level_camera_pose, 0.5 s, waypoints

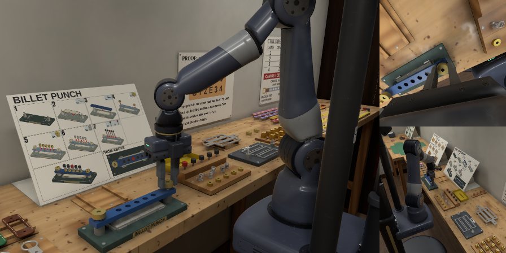R -46 343 744, 0 100 1, 81 0 58, 26. Base. Camera 413, 1 26 97, 100 -3 0
R489586436500600501581500558026 B500500500

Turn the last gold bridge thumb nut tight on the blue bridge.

R489586436500600500588500453000
